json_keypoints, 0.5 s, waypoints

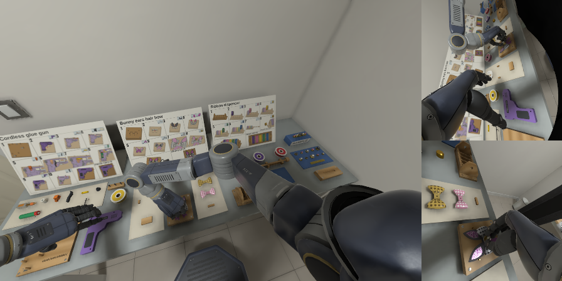R 344 58 54, 0 0 -100, -67 -74 0, 7, tips 15 33 124, 24 54 126, 6 56 126, -10 40 66, -22 40 59. L 310 353 179, 27 17 -95, -43 90 4, 96, tips 15 12 123, 21 -106 124, 4 -106 125, -13 -107 122, -28 -104 102. Base. Camera 110 -20 689, 66 -18 -73, -26 -96 0
{"right": {"points": [343.4, 58.8, 173.7, 352.7, 68.4, 53.7, 334.4, 48.2, 53.8], "thumb": [15.0, 32.9, 124.0], "index": [23.9, 54.2, 125.8], "middle": [6.4, 56.3, 125.6], "ring": [-10.0, 40.3, 66.1], "little": [-21.6, 39.6, 59.3]}, "left": {"points": [277.5, 333.0, 292.7, 284.4, 405.6, 181.1, 334.8, 301.2, 176.6], "thumb": [15.0, 12.0, 123.1], "index": [21.1, -105.7, 124.2], "middle": [4.0, -106.2, 125.3], "ring": [-12.5, -106.9, 121.5], "little": [-28.1, -104.4, 102.2]}, "base": [0.0, 0.0, 0.000]}

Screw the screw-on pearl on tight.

{"right": {"points": [344.9, 59.3, 173.0, 354.6, 61.4, 53.0, 335.0, 57.2, 53.0], "thumb": [15.9, 43.3, 121.6], "index": [22.6, 50.4, 123.9], "middle": [5.7, 49.9, 122.5], "ring": [-9.9, 40.2, 60.7], "little": [-21.4, 39.5, 56.1]}, "left": {"points": [277.8, 333.2, 292.5, 284.7, 405.8, 180.9, 335.1, 301.4, 176.4], "thumb": [15.0, 11.9, 123.1]}}
